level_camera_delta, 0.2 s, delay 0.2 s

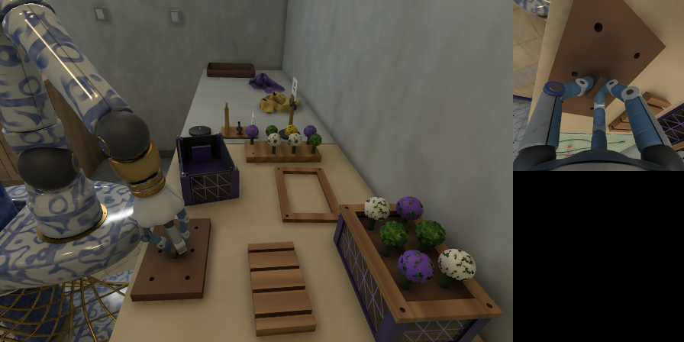R -145 431 387, 21 98 2, 97 -21 9, 5, tips 0 -16 145, 3 6 146, -6 6 144. Base. Camera 1269, 2 54 84, 100 -4 0

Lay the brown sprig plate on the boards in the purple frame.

R500466501500500500524t500527483i471479470m530481472 B500500500
